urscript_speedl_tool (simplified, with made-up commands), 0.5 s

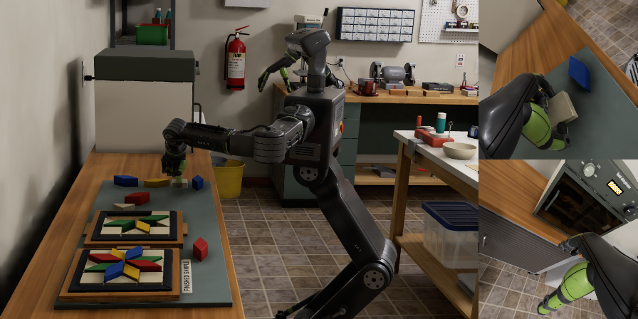R 161 355 2503, 1 100 0, -100 1 5, 96, tips 15 -12 123, 21 106 124, 4 106 125, -13 107 122, -28 104 102. L -170 579 1857, 0 100 0, 16 0 -99, 28, tips 16 -18 107, 17 -77 108, 6 -44 66, -10 -41 58, -21 -40 53. Base. Camera 615, 1 25 97, 100 -4 0

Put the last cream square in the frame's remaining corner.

right: speedl(in_tool([0.000, 0.000, 0.000, 0.00, 0.00, 0.00]), a=5)
right: rq_move(0)
right: set_thumb([0.000, 0.000, 0.000])
right: set_index([0.000, 0.000, 0.000])
right: set_middle([0.000, 0.000, 0.000])
right: set_ring([0.000, 0.000, 0.000])
right: set_little([0.000, 0.000, 0.000])
left: speedl(in_tool([-0.114, 0.158, -0.038, -0.01, -0.01, -0.89]), a=5)
left: rq_move(221)
left: set_thumb([0.000, 0.000, 0.000])
left: set_index([0.000, 0.000, 0.000])
left: set_middle([0.000, -0.002, -0.003])
left: set_ring([-0.002, -0.001, -0.001])
left: set_little([-0.001, -0.002, -0.001])
set_base([0.000, 0.000, 0.000])
